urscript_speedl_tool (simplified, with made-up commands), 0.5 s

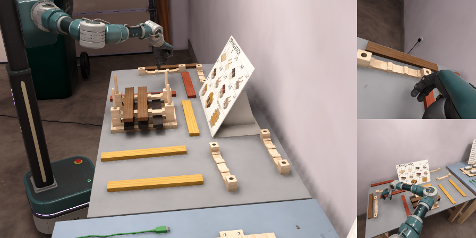R -114 696 1950, -1 100 1, 38 0 92, 42, tips 15 18 124, 24 75 125, 6 75 126, -10 40 66, -21 39 60. Base. Camera 796, -2 46 89, 100 5 0

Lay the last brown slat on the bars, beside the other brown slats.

speedl(in_tool([0.044, 0.218, 0.046, 0.01, 0.00, -0.62]), a=5)
rq_move(144)
set_thumb([0.000, 0.000, 0.000])
set_index([0.000, 0.000, 0.000])
set_middle([0.000, 0.000, 0.000])
set_ring([0.000, 0.000, 0.000])
set_little([0.000, 0.000, 0.000])
set_base([0.000, 0.000, 0.000])
